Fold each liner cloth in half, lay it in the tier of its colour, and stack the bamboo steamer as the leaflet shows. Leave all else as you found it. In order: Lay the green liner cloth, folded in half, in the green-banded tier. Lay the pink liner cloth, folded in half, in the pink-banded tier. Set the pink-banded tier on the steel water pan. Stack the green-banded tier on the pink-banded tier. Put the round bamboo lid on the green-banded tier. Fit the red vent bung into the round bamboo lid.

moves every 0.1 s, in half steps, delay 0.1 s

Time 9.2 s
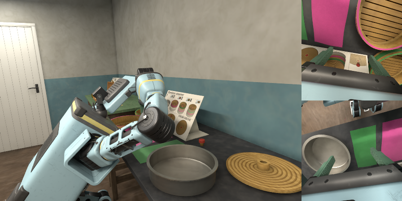C511 R489564462500600501459499591110e497547395 L493577576500600499459501591110e426549603

hold
R500496500 L500494500
R499484498e496484498 L499482498e508506501
R497470500e492468496 L497468500e511502502
R497458500e491458497 L497458500e509488499
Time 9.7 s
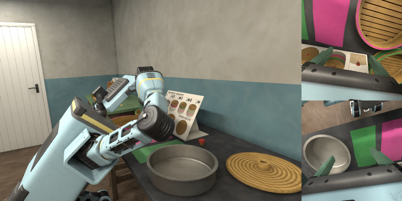C511 R489562462500600501459499591110e497546395 L493575576500600499459501591110e426549603

R497450500e491456501 L499450498502500499500e510480493
R500450500e492456503 L502450499e509476492
R500454500502500499500e493458500 L500456500500500500500e506472491
R500460500e493460497 L501460502e500466493
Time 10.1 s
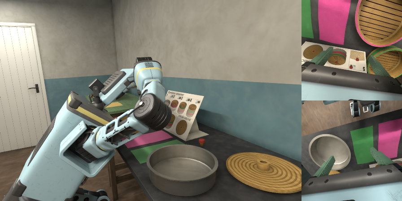C511 R488551462500600501459499591110e495536395 L492564576501600500459501591110e429545602

R500460500e493458497 L500460500e497462492
R501458502e493456500 L502458499e497458492
R501460502e493456500 L500458500e497458492
R502460499e493458500 L501460502e497458492
